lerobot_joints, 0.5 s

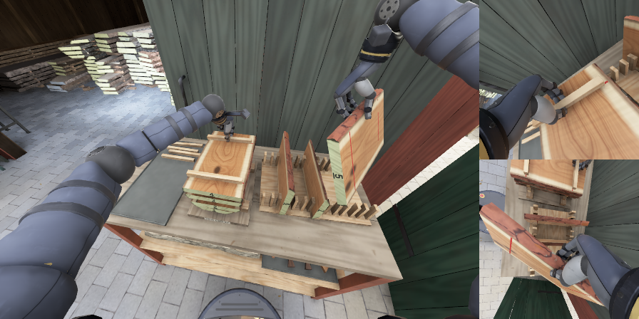R joints 115 44 -94 73 103 -108 -20, 530 -328 1267, -39 -46 -80, 52 61 -60, 18, tips 15 26 124, 21 59 126, 5 58 126, -12 56 122, -27 53 108. L joints 78 17 -73 68 51 -69 41, 706 48 1064, 0 0 -100, -98 18 0, 13, tips 15 -32 124, 24 -60 125, 6 -59 126, -11 -42 56, -22 -42 51. Torso joints 784. Base. Head 0 45. Camera 133 -2 1498, 71 0 -71, 0 -100 0
{"right_j1.pos": 114.8, "right_j2.pos": 44.2, "right_j3.pos": -94.2, "right_j4.pos": 73.2, "right_j5.pos": 103.2, "right_j6.pos": -107.6, "right_j7.pos": -19.6, "right_grip.pos": 18, "right_thumb_x.pos": 14.9, "right_thumb_y.pos": 25.7, "right_thumb_z.pos": 124.3, "right_index_x.pos": 20.6, "right_index_y.pos": 58.6, "right_index_z.pos": 126.0, "right_middle_x.pos": 5.4, "right_middle_y.pos": 57.9, "right_middle_z.pos": 125.7, "right_ring_x.pos": -12.5, "right_ring_y.pos": 55.9, "right_ring_z.pos": 121.7, "right_little_x.pos": -26.7, "right_little_y.pos": 53.5, "right_little_z.pos": 108.4, "left_j1.pos": 77.8, "left_j2.pos": 16.7, "left_j3.pos": -72.7, "left_j4.pos": 67.9, "left_j5.pos": 50.6, "left_j6.pos": -68.7, "left_j7.pos": 40.6, "left_grip.pos": 13, "left_thumb_x.pos": 15.1, "left_thumb_y.pos": -31.5, "left_thumb_z.pos": 124.2, "left_index_x.pos": 23.9, "left_index_y.pos": -59.7, "left_index_z.pos": 125.2, "left_middle_x.pos": 5.9, "left_middle_y.pos": -59.2, "left_middle_z.pos": 125.6, "left_ring_x.pos": -10.5, "left_ring_y.pos": -42.4, "left_ring_z.pos": 56.0, "left_little_x.pos": -22.0, "left_little_y.pos": -42.1, "left_little_z.pos": 50.9, "t1.pos": 784.2, "forward.pos": 0.0, "left.pos": 0.0, "turn_left.pos": 0.0, "pan.pos": 0.1, "tilt.pos": 45.1}

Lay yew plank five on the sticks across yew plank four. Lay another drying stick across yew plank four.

{"right_j1.pos": 115.1, "right_j2.pos": 43.6, "right_j3.pos": -94.3, "right_j4.pos": 72.9, "right_j5.pos": 103.1, "right_j6.pos": -108.4, "right_j7.pos": -19.4, "right_grip.pos": 3, "right_thumb_x.pos": 19.5, "right_thumb_y.pos": 77.3, "right_thumb_z.pos": 95.3, "right_index_x.pos": 18.7, "right_index_y.pos": 25.3, "right_index_z.pos": 108.4, "right_middle_x.pos": 4.8, "right_middle_y.pos": 41.2, "right_middle_z.pos": 117.1, "right_ring_x.pos": -11.8, "right_ring_y.pos": 48.8, "right_ring_z.pos": 118.6, "right_little_x.pos": -25.7, "right_little_y.pos": 52.5, "right_little_z.pos": 108.4, "left_j1.pos": 77.6, "left_j2.pos": 17.3, "left_j3.pos": -72.6, "left_j4.pos": 69.1, "left_j5.pos": 50.5, "left_j6.pos": -69.0, "left_j7.pos": 41.0, "left_grip.pos": 0, "left_thumb_x.pos": 15.7, "left_thumb_y.pos": -48.3, "left_thumb_z.pos": 118.7, "left_index_x.pos": 22.5, "left_index_y.pos": -51.6, "left_index_z.pos": 122.4, "left_middle_x.pos": 5.9, "left_middle_y.pos": -50.6, "left_middle_z.pos": 121.8, "left_ring_x.pos": -10.8, "left_ring_y.pos": -42.7, "left_ring_z.pos": 55.7, "left_little_x.pos": -21.6, "left_little_y.pos": -42.1, "left_little_z.pos": 50.8, "t1.pos": 784.6, "forward.pos": 0.0, "left.pos": 0.0, "turn_left.pos": 0.0, "pan.pos": 0.0, "tilt.pos": 45.1}
